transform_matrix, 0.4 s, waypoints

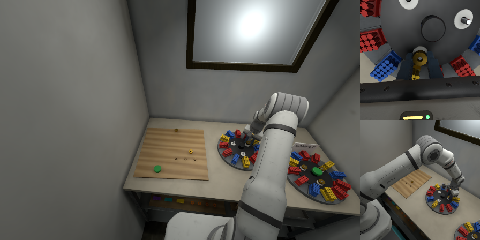R 645 -239 60, 1 0 -100, 58 81 0, 24. Base. Camera 7 158 807, 73 8 -67, 10 -99 0
matrix: -0.812 0.583 0.005 0.645 0.583 0.812 -0.005 -0.239 -0.007 -0.001 -1.000 0.060; gripper: 0.024
base: 0.000 0.000 0.000

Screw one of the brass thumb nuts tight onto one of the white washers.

matrix: -0.813 0.583 0.002 0.645 0.583 0.813 -0.003 -0.239 -0.003 -0.001 -1.000 0.056; gripper: 0.019
